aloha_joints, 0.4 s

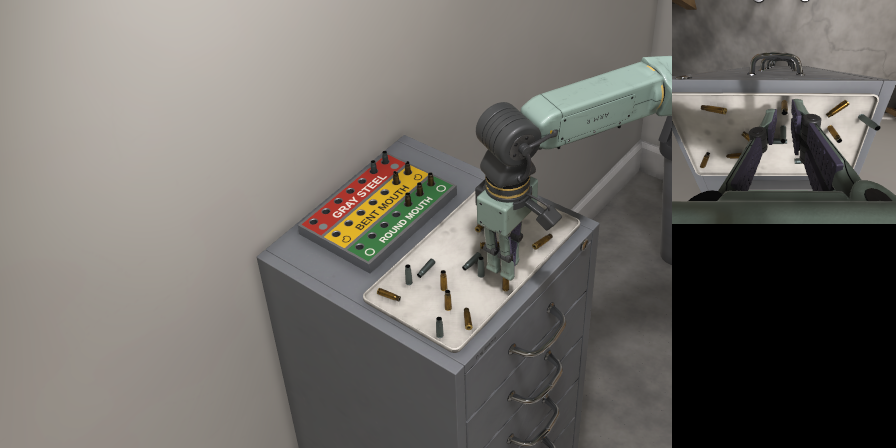R joints 64 98 -76 131 -75 95 -112, 577 17 850, 0 0 -100, 0 100 0, 19. Torso joints 578. Base. Camera -59 950 1998, 54 -50 -68, -74 -66 -10
[1.112, 1.709, -1.331, 2.278, -1.308, 1.660, -1.950, 0.15, 0.578, 0.000, 0.000, 0.000]

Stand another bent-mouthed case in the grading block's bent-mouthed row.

[1.114, 1.677, -1.399, 2.297, -1.376, 1.627, -1.946, 0.15, 0.578, 0.000, 0.000, 0.000]
